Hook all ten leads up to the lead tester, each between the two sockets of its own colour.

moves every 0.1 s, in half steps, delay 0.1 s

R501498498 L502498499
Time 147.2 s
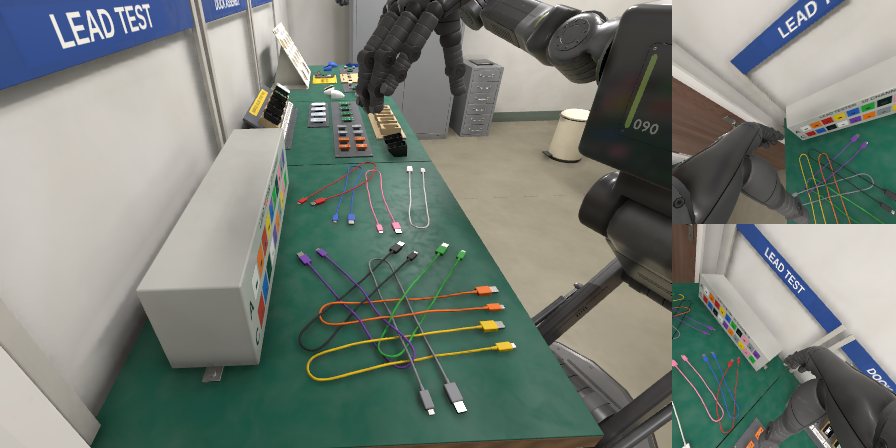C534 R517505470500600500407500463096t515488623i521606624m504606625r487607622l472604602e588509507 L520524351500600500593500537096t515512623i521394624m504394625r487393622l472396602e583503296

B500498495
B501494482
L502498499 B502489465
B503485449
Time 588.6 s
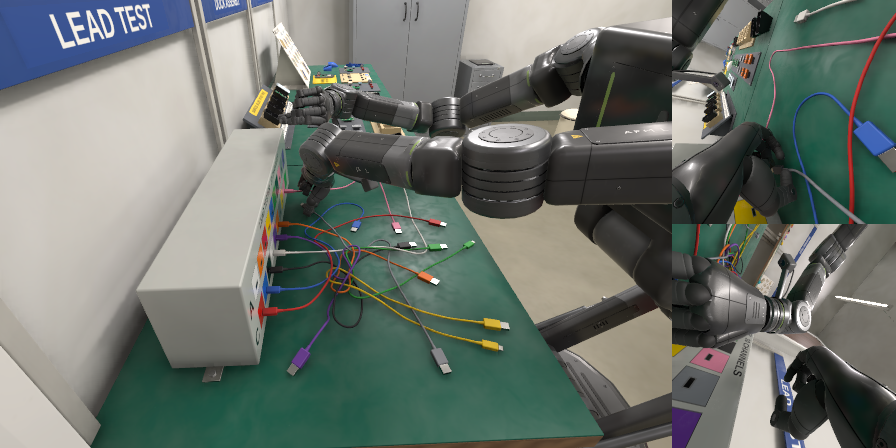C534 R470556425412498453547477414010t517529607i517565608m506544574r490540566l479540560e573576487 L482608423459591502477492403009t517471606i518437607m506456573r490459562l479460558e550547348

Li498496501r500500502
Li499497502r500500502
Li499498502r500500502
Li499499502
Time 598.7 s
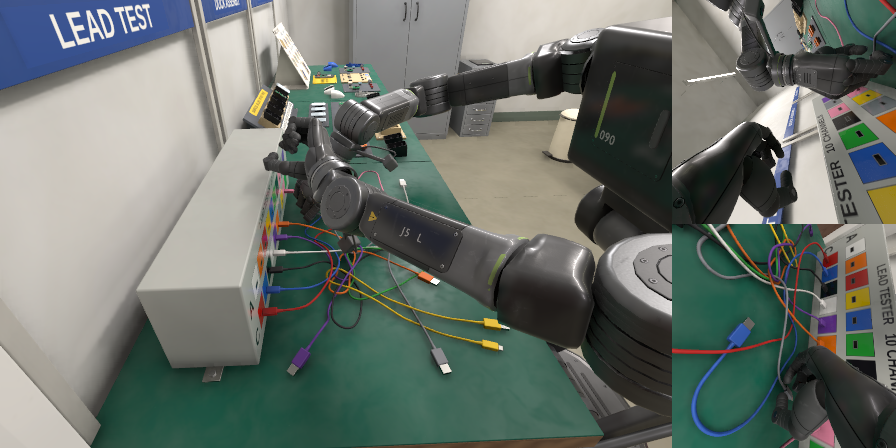C534 R485607419471588537452520415006t517532607i518562608m506543574r490540566l478539560e559559481 L471556390409499541459522411010t517471606i518435608m506457574r490460566l479461560e557548291

R502498501497500503500
R502500501495500504500
hold
R502500499497500503500
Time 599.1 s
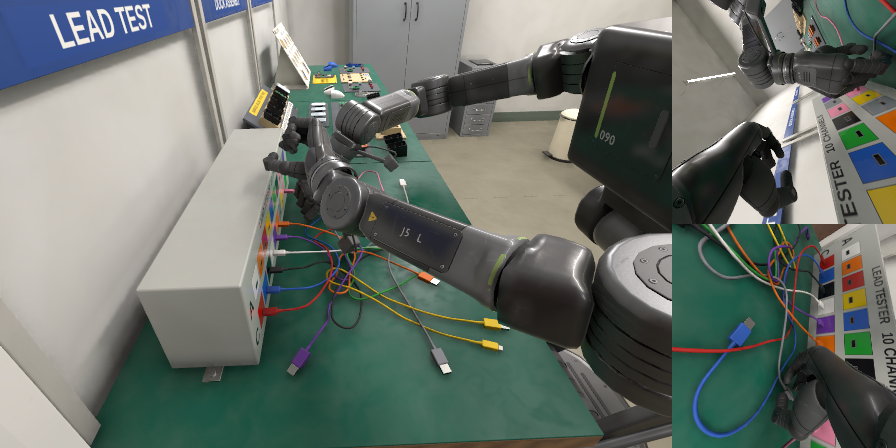C534 R485607419469589535452517414006t517532607i518562608m506543574r490540566l478539560e560560483 L471556390409499541459522411010t517471606i518435608m506457574r490460566l479461560e557548291

R502500499495498504500
hold
R502500499496500501500
R502500499496500501500i500500499
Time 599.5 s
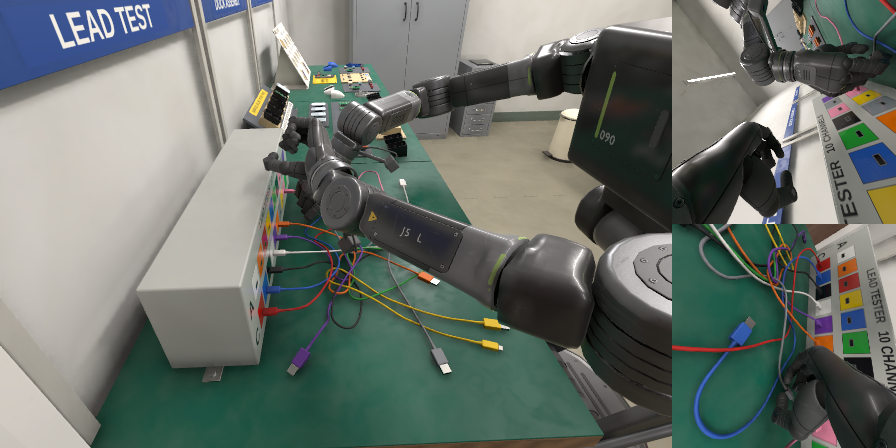C534 R485607419467589532452513413006t517532607i518562608m506543574r490540566l478539560e561560484 L471556390409499541459522411010t517471606i518435608m506457574r490460566l479461560e557548291

R502500501
R503500503499500502500
R506498505
R506498506i500500501
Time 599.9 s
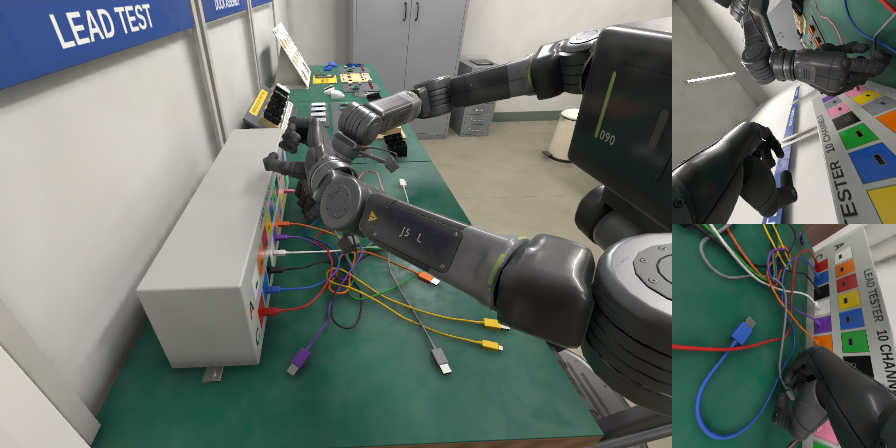C534 R485607419466589530452511413006t517532607i518562607m506543574r490540566l478539560e562561485 L471556390409499541459522411010t517471606i518435608m506457574r490460566l479461560e557548291

R506498506
R504498505
hold
R502500501
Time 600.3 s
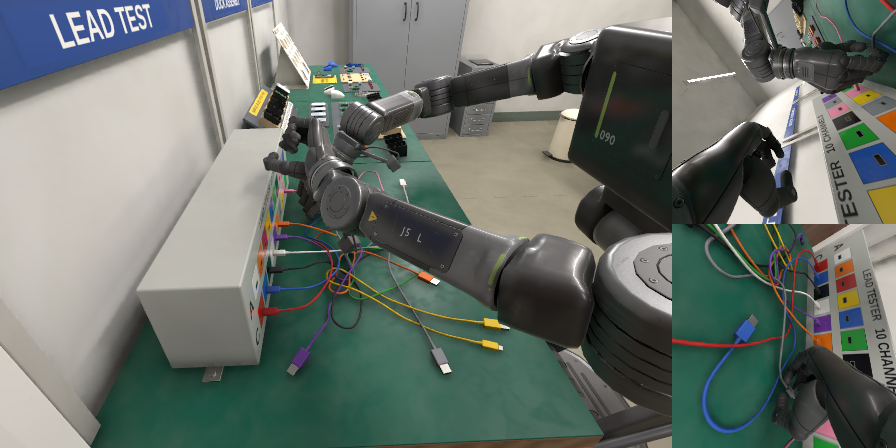C534 R485607420466589530452511413006t517532607i518562608m506543574r490540566l478539560e563561486 L471556390409499542459522411010t517471606i518435608m506457574r490460566l479461560e557548291

hold
hold
hold
R502498499501500498500
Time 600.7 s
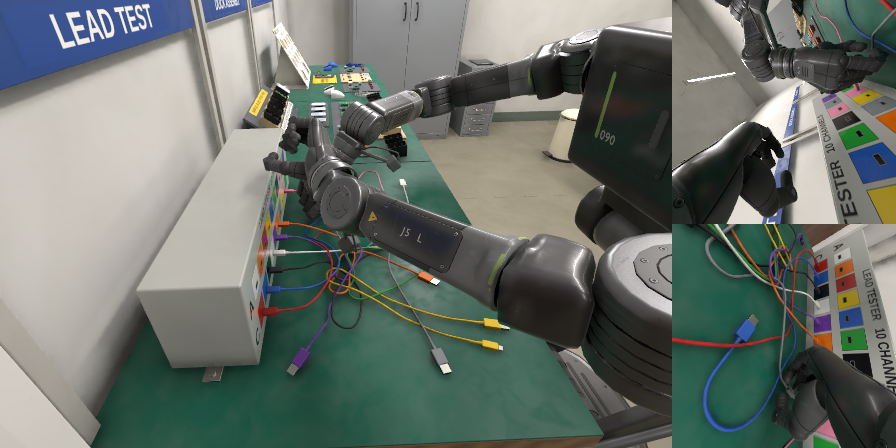C534 R485607420466589530452511413006t517532607i518562608m506543574r490540566l478539560e563561486 L471556390409499541459522411010t517471606i518435608m506457574r490460566l479461560e557548291

R501498498503500497500
R499498496505500496500i500499500
R499498496506500498500
R500498494506500498500
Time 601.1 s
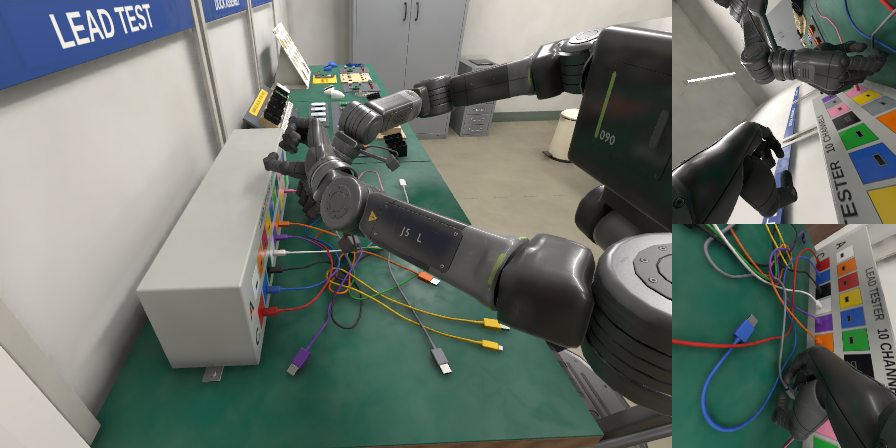C534 R485607420468589532452514413005t517532607i518561608m506543574r490540566l478539560e562560485 L471556390409499541459522411010t517471606i518435608m506457574r490460566l479461560e557548291

R500496494506502498500
R500496494505502496500
R499496496505502496500i499501501
R498496494506500498500i499502501
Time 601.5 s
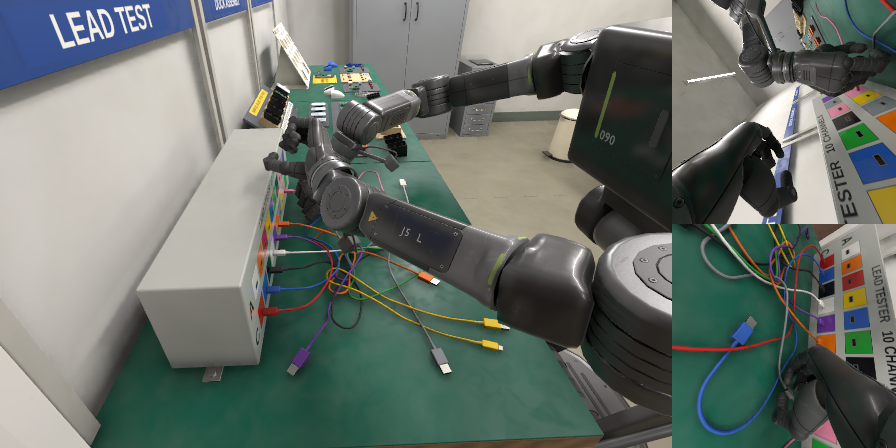C534 R485607419470589535452518414005t517532607i518561608m506543574r490540566l478539560e560560483 L471556390409499541459522411010t517471606i518435608m506457574r490460566l479461560e557548291

R499496496506500498500
hold
R501498498
hold
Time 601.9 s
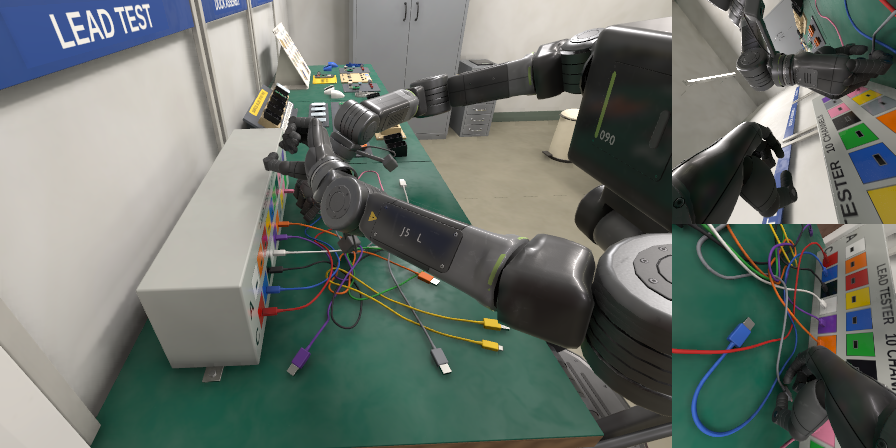C534 R485607419471588538452521415006t517532607i518562608m506543574r490540566l478539560e559559481 L471556390409499541459522411010t517471606i518435608m506457574r490460566l479461560e557548291

hold
Ri500501500
hold
hold
R502500501
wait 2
R502500499t500505500i500495500
hold
Ri500495500
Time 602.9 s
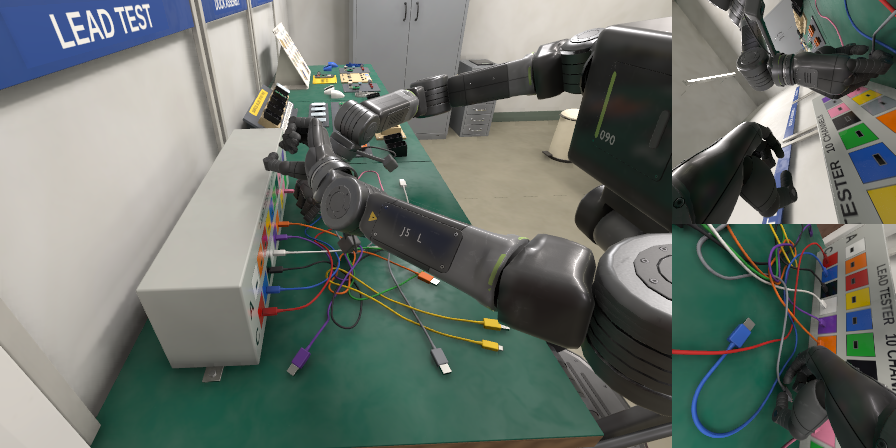C534 R485607419471588537452520415005t517533607i518562608m506543574r490540566l478539560e559559481 L471556390409499541459522411010t517471606i518435608m506457574r490460566l479461560e557548291

Ri500495500
Ri500495500
Rt500501500i500495500
Rt501497500i501495500
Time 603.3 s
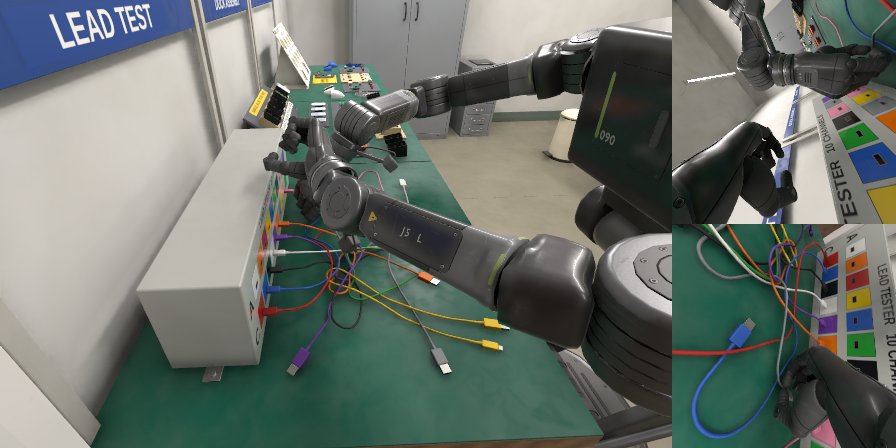C534 R485607419471588538452521415000t517536607i519555608m506543574r490540566l478539560e559559481 L471556390409499541459522411010t517471606i518435608m506457574r490460566l479461560e557548291

Ri501495499
Rt500498499i501495499
Rt500502499i500499499
Rt500506498i500497498m500500499r500500499l501500499
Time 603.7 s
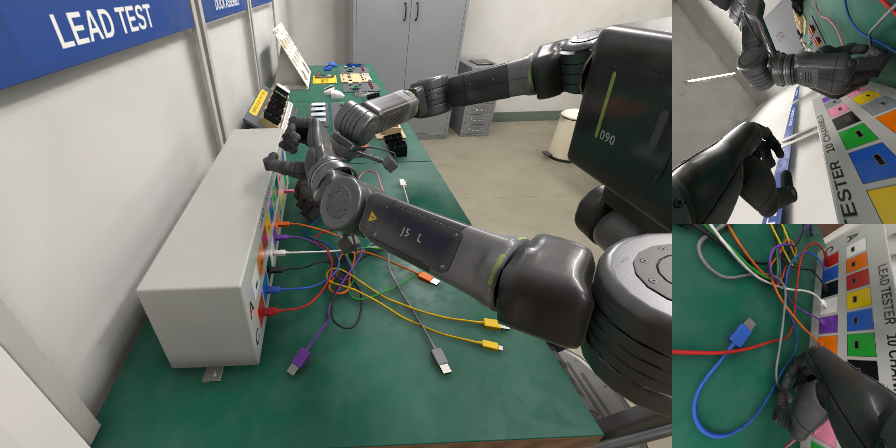C534 R485607419471588538452521415000t518533607i519551608m506543574r490540566l478539560e559559481 L471556390409499541459522411010t517471606i518435608m506457574r490460566l479461560e557548291

Rt501509496i501495496m500500497r500500497l501500497
R502498499t501509496i502494496
Rt501505498i501496498m500500497r500500497l501500497
Rt500504498m500500497r500500497l501500497
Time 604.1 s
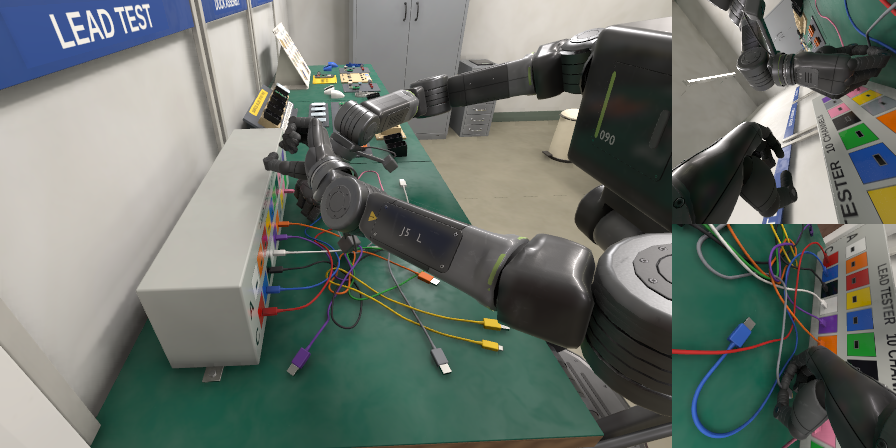C534 R485607419471588538452520415000t518537606i521549606m506543572r490540563l479539557e559559481 L471556390409499542459522411010t517471606i518435608m506457574r490460566l479461560e557548291

R502502499t500504498i499497499m500500497
R498500501m500500497r500500497l500500498
R496500501m500500497l500501498
R496500501t501505498m500500497r500501498
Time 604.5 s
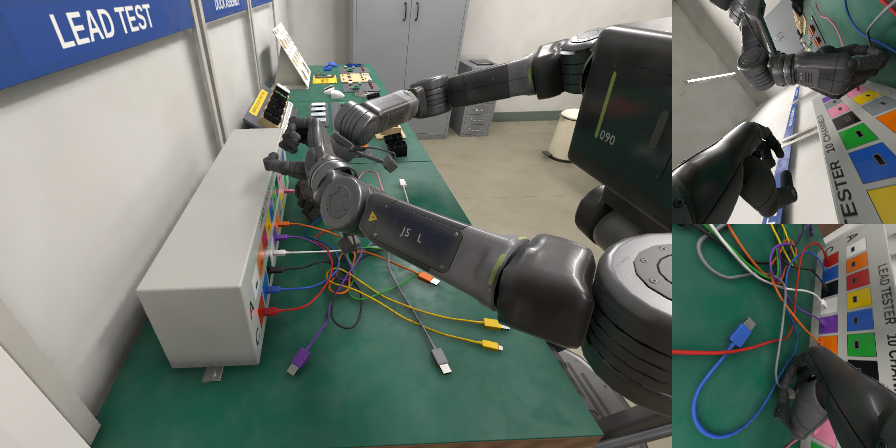C534 R485607419471588538452520415000t517537606i520549607m506543568r490540560l479539555e559559481 L471556390409499541459522411010t517471606i518435608m506457574r490460566l479461560e557548291

R496500501t501506497i500496497r500501498
Rt501507497i500495497m500501498l500501499
R499498502t501506497m500501498r500501498l500501498
R499498502t501505498i501497499l500501499
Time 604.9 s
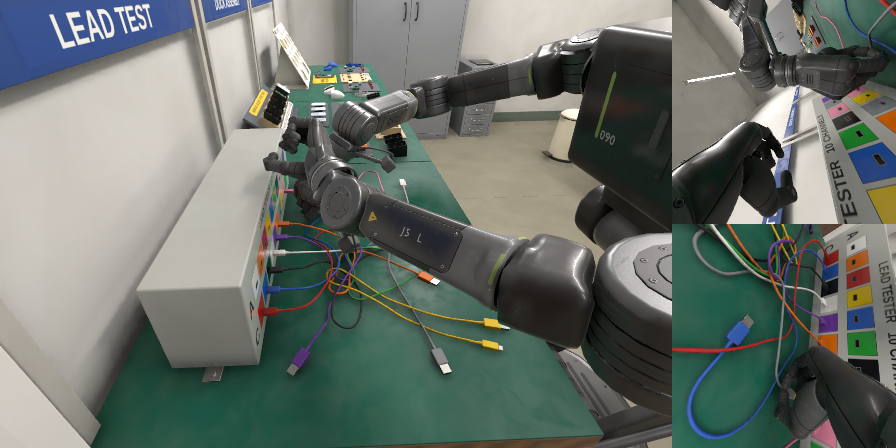C534 R484607419471588538452521415000t517537607i520549607m506544565r490541558l479541553e559559481 L471556390409499541459522411010t517471606i518435608m506457574r490460566l479461560e557548291

Rr500502499
Rm500500501
Rt500505498i500496498
R504496499t500506497i500495497m500501500
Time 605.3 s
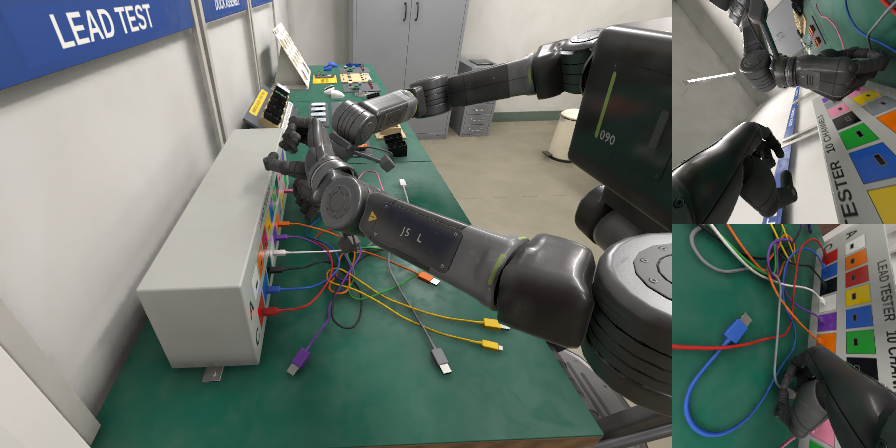C534 R483607420471588538452520415000t518538607i520549607m506544564r490543557l478541552e559559481 L471556390409499542459522411010t517471606i518435608m506457574r490460566l479461560e557548291

R502486499t501507497
R501480498498498501500t501505498i501497498m500500499
R503482497496494501500
R503488495493490504500m500499501r500500501
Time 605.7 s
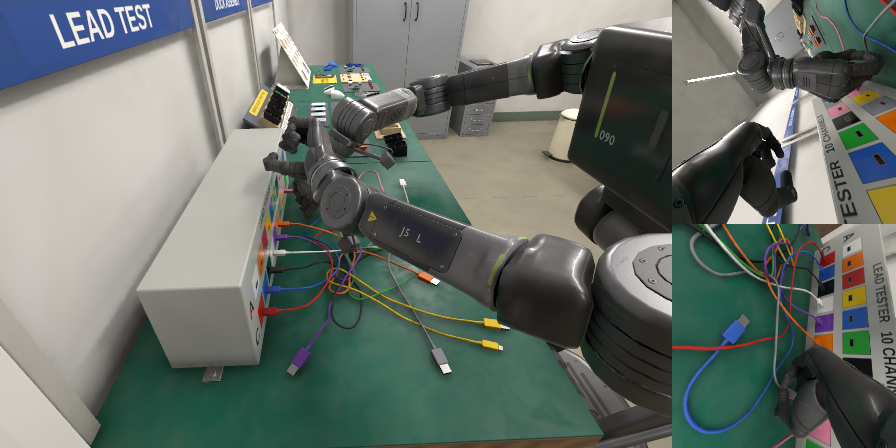C534 R483605419471588537453520414000t518538607i520549607m506545564r490543557l478541552e558559481 L471556390409499541459522411010t517471606i518435608m506457574r490460566l479461560e557548291

R503490495491490505500
R503494495491490505500l500500501
R503494495490488503500
R505494494490488503500
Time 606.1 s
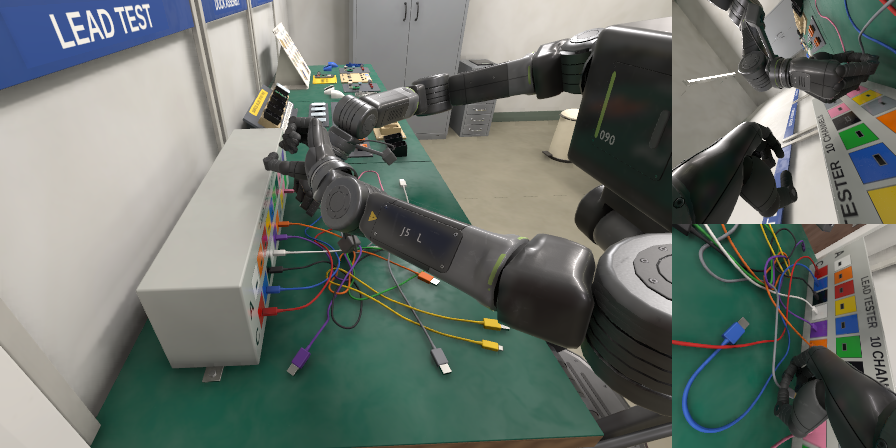C534 R483604418466589529458514410000t518539607i520549607m506544565r490543558l478541552e560559483 L471556390409499542459522411010t517471606i518435608m506457574r490460566l479461560e557548291

R503492495491488505500e506496513
R505492494491488505500
R503492495491488505500
R505494494490490503500
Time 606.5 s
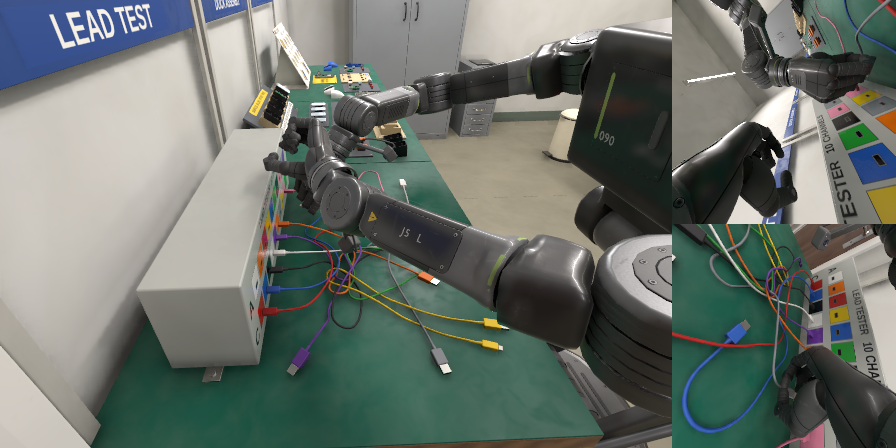C534 R484603417461590521466507406000t518539607i520549607m506544565r490543558l478541553e562559486 L471556390409499542459522411010t517471606i518435608m506457574r490460566l479461560e557549291

R503494495490490503500
R502494493490488503500
R503494495491488505500
R505494494491488505500
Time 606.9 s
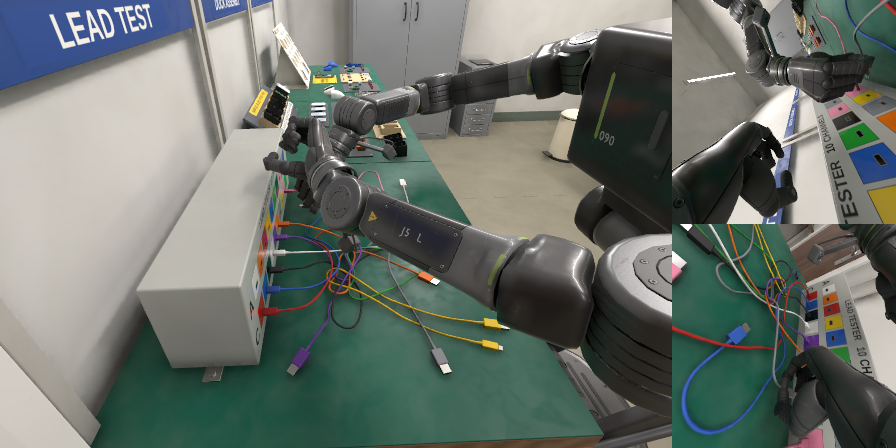C534 R484602415458590512473500404000t518539607i520549607m506544565r490543558l478541553e563559487 L471556390409499541459522411010t517471606i518435608m506457574r490460566l479461560e557548291

R505492494491488505500
R503492495492490502500
R503492495492490502500
R503494495495492504500
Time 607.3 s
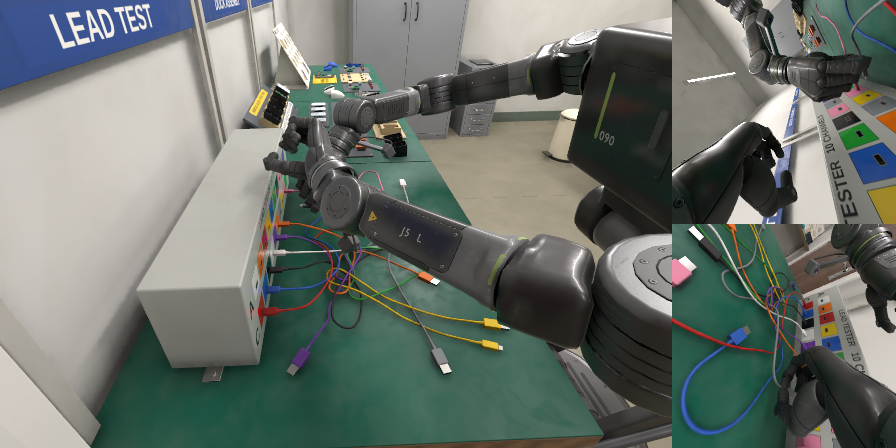C534 R484601414455589504480494402000t518539607i520549607m506544565r490543558l478541553e565560489 L471556390409499541459522411010t517471606i518435608m506457574r490460566l479461560e557548291

R501496498497496503500
hold
hold
hold
R498498492506496498500i500496497
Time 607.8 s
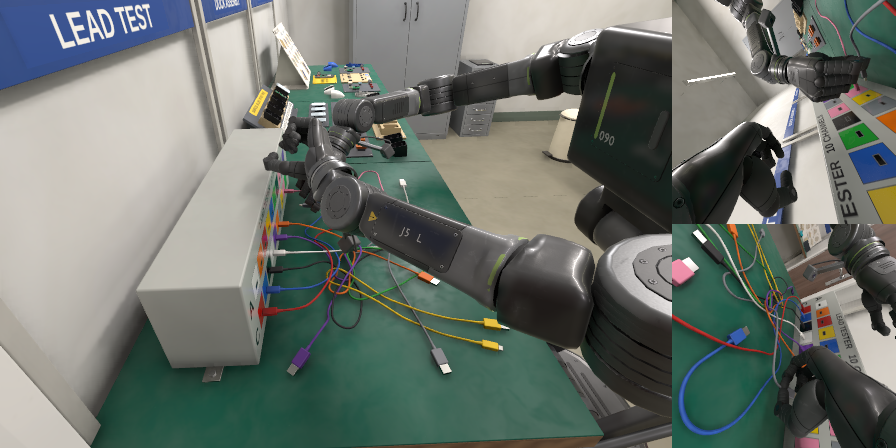C534 R484601414454589500483491402000t518539607i520549607m506544565r490543558l478541553e565561489 L471556390409499541459522411010t517471606i518435608m506457574r490460566l479461560e557548291

R491498484510492497500t500505497l501500499
R485496479511490497500m500500499r499500499
R486496481511492497500
R487496483511492497500
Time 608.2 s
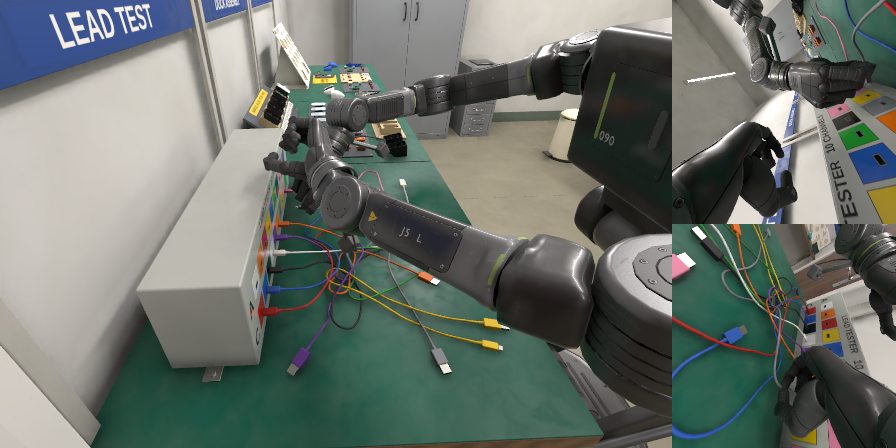C534 R482601411455589503488498401000t517539607i520549607m506544564r490543557l479541552e562560486 L471556390409499541459522411010t517471606i518435608m506457574r490460566l479461560e557548291

R487496483511490497500
R487496483511490497500
R485496486510494497500
R484498490506496498500
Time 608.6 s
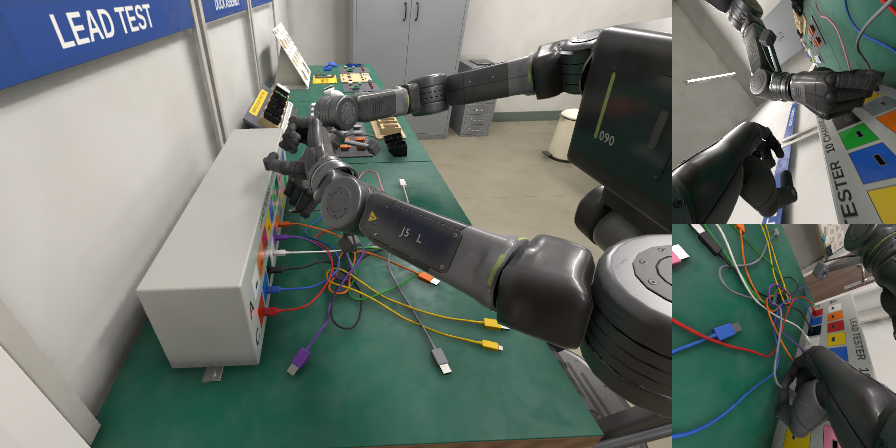C534 R479601408458590507494505400000t517539607i520549607m506544564r489543557l479541552e557558479 L471556390409499541459522411010t517471606i518435608m506457574r490460566l479461560e557548291

R484498494
hold
hold
hold
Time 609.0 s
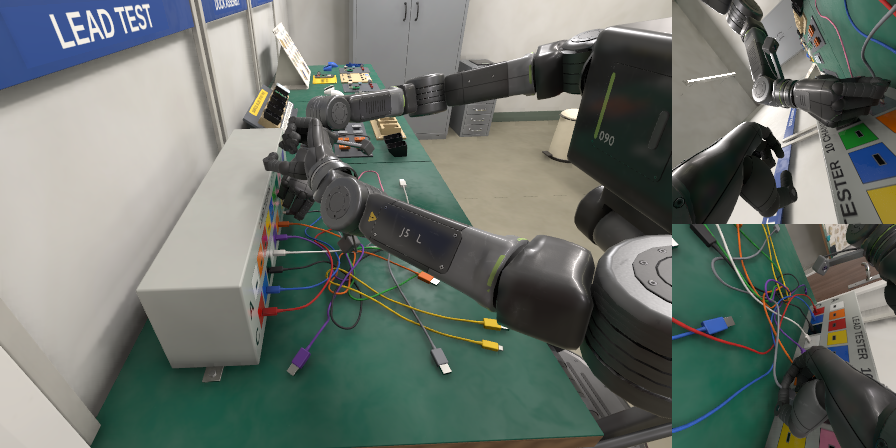C534 R476601407458590508496507400000t517539607i520549607m506544564r489543557l479541552e555557475 L471556390409499541459522411010t517471606i518435608m506457574r490460566l479461560e557548290

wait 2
R502500499507504502500
R499502498512506507500t501504498i501496498m500500501
R499500498509506510500i501497498r500500501l500500501
R498500501505502509500t500503498m500500502
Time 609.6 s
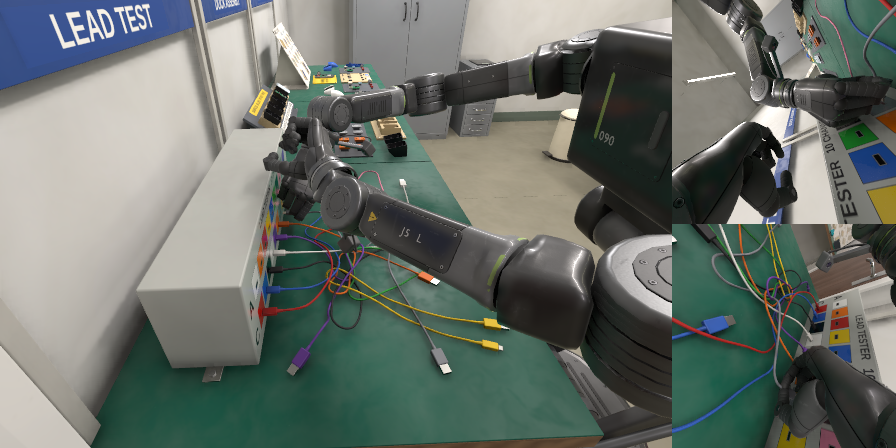C534 R476601407457589513493511401000t517539607i520549607m506544564r489543557l479541552e554557475 L471556390409499541459522411010t517471606i518435608m506457574r490460566l479461560e557548290

R497500503m500500502r500499502l500499502
Rm500500502
R498496499m500500502r500499502
R498496499l501500501
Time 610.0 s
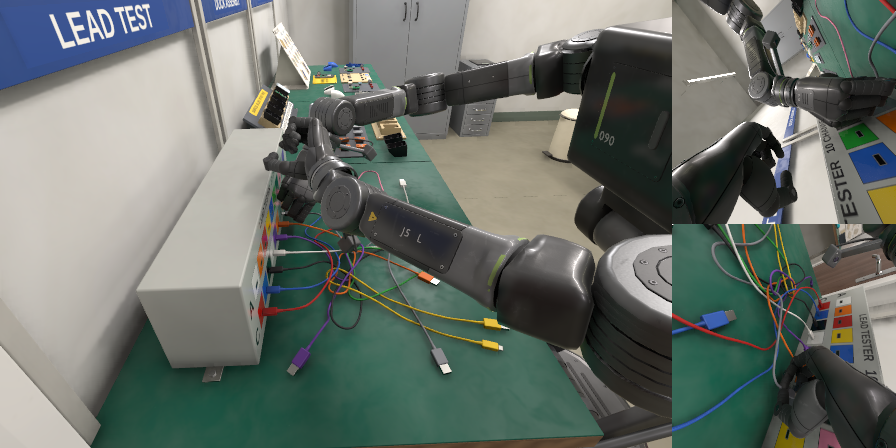C534 R475602408453587515492513401000t518538607i520549607m506544566r490542559l478540554e554557475 L471556390409499541459522411010t517471606i518435608m506457574r490460566l479461560e557548290

hold
Rt500504498i500496498m500500499r500500499
Rt500505498r500501498l500501499
Ri500495497m500500498
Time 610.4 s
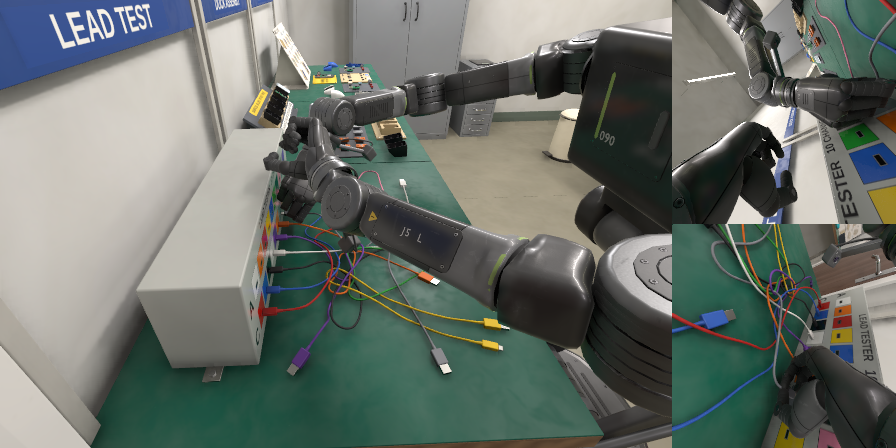C534 R475602408453587515492513401000t518538607i520549607m506544567r490541560l479540554e554557475 L471556390409499542459522411010t517471606i518435608m506457574r490460566l479461560e557548291

Rt501506497m500500497r500501498l500501498
Rr500501498
Rm500501498r500501498
hold
hold
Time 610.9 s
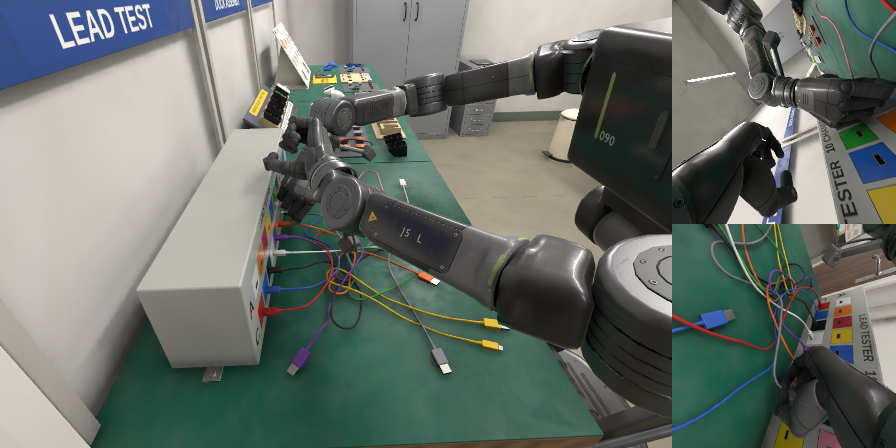C534 R474602407453587515492513401000t517538607i520549607m507545563r490543557l479541551e554557475 L471556390409499541459522411010t517471606i518435608m506457574r490460566l479461560e557548291

R499498498499498502500
R499498498497496505500
R501496498498494507500
R502494499497494505500
R501492498497496505500
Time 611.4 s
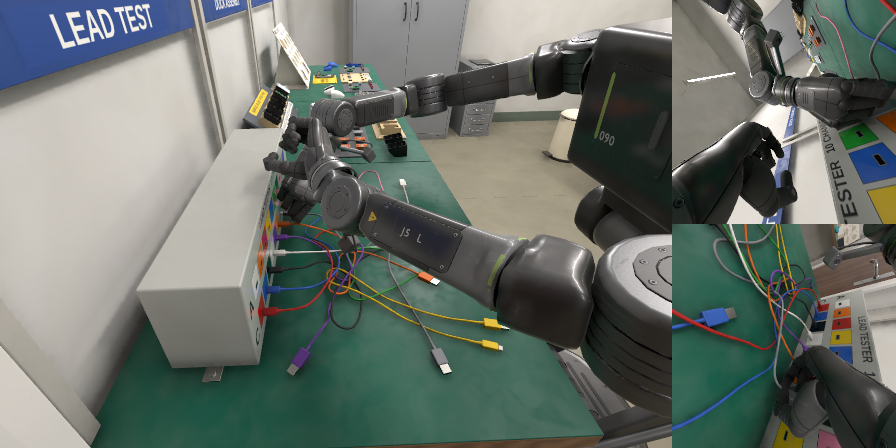C534 R474602407450586513494511401000t518538607i520549607m507545563r490543557l479541551e555558476 L471556390409499542459522411010t517471606i518435608m506457574r490460566l479461560e557548291

R502492499495498504500t501505497
R502492499496498501500
R500494500496498501500
R500494500498498501500
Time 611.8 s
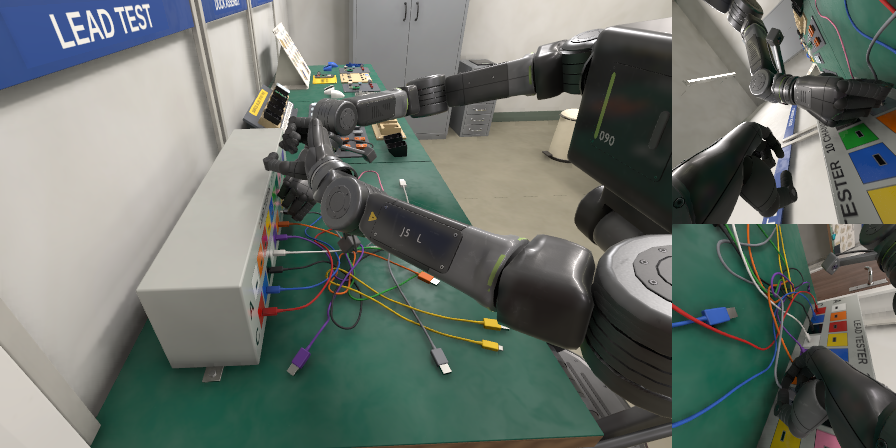C534 R474601407448585509496509400000t518538607i520549607m507545563r490543557l479541551e556558477 L471556390409499542459522411010t517471606i518435608m506457574r490460566l479461560e557548291

R500496500t500504498i501496498
Rt500505498m500499501
hold
hold
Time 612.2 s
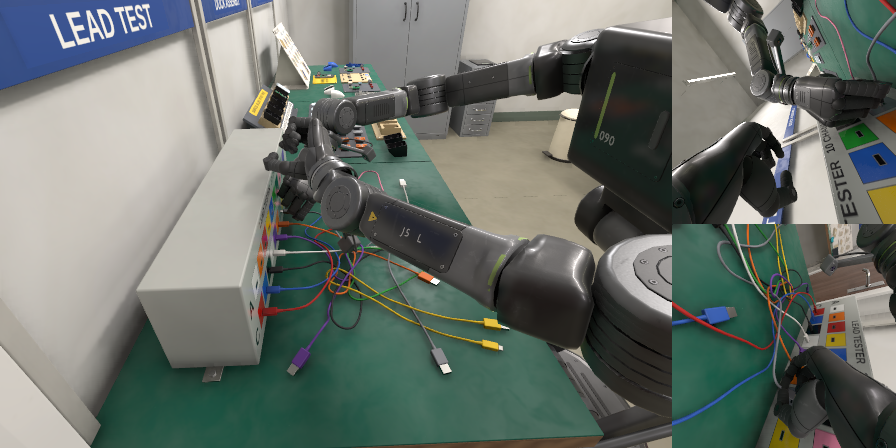C534 R474600407448585508497508400000t518538607i521548607m507545564r490543557l479541551e556558477 L471556390409499541459522411010t517471606i518435608m506457574r490460566l479461560e557548291

Rt500504498
Rt499503498i499497498m500500501r500499501l500500501 L502498499
R504500499504500501500m500500502r500499502l500499502 L498508494
R504502499507500502500t500503498m500500502r500499503 L493518490
